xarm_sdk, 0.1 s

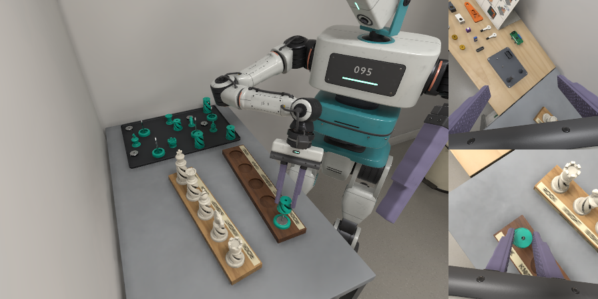R 491 -59 920, 37 7 -93, 18 -98 0, 34. L 701 186 1220, 55 -14 -82, 38 -84 40, 128. Camera 1008 80 1506, -65 -44 -62, -55 84 -1
right.set_servo_cartesian([491.3, -59.3, 919.8, 179.9, -22.2, 10.7])
right.set_gripper_position(224)
left.set_servo_cartesian([701.0, 186.2, 1220.3, 154.1, -24.0, 35.5])
left.set_gripper_position(850)

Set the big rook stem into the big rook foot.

right.set_servo_cartesian([491.2, -59.5, 918.5, 179.9, -22.2, 10.7])
right.set_gripper_position(0)
left.set_servo_cartesian([701.0, 186.5, 1220.2, 154.0, -23.9, 35.6])
